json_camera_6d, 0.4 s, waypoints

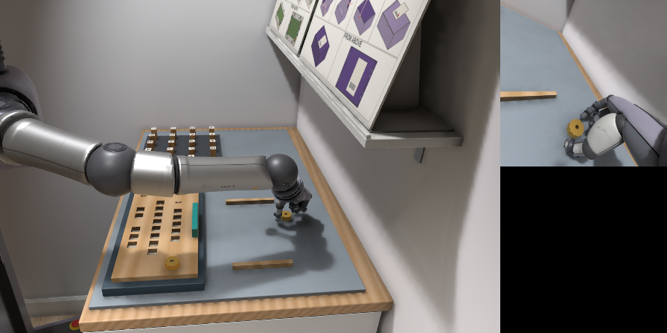R 85 108 922, -19 76 62, 74 -30 60, 25, tips 13 13 104, 13 66 105, 6 36 62, -8 34 55. Base. Camera 552, 3 -88 -47
{"arm": {"position": [0.085, 0.108, 0.922], "rotation": [-0.649, -0.571, 0.503, 0.736, -0.304, 0.605], "gripper": 0.025, "thumb": [0.013, 0.013, 0.104], "index": [0.013, 0.066, 0.105], "middle": [0.006, 0.036, 0.062], "ring": [-0.008, 0.034, 0.055]}, "base": [0.000, 0.000, 0.000]}

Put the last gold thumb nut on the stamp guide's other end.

{"arm": {"position": [0.083, 0.112, 0.925], "rotation": [-0.893, -0.229, 0.388, 0.450, -0.406, 0.795], "gripper": 0.025, "thumb": [0.013, 0.014, 0.104], "index": [0.013, 0.066, 0.105], "middle": [0.006, 0.036, 0.062], "ring": [-0.008, 0.033, 0.055]}, "base": [0.000, 0.000, 0.000]}
